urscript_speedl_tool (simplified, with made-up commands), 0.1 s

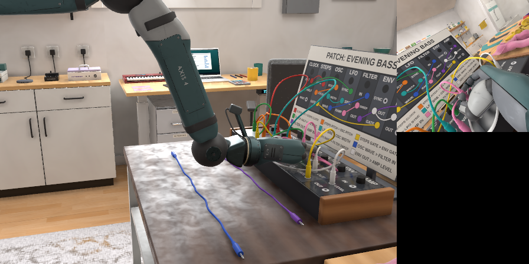R 243 283 858, 65 17 74, 75 0 -66, 0, tips 17 37 105, 19 56 107, 7 45 62. Camera 1188, 0 28 96, 100 1 0

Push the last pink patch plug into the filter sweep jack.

speedl(in_tool([-0.005, 0.003, 0.008, 0.00, 0.00, 0.00]), a=5)
rq_move(253)
set_thumb([0.000, 0.000, 0.000])
set_index([0.000, 0.000, 0.000])
set_middle([0.000, 0.000, 0.000])
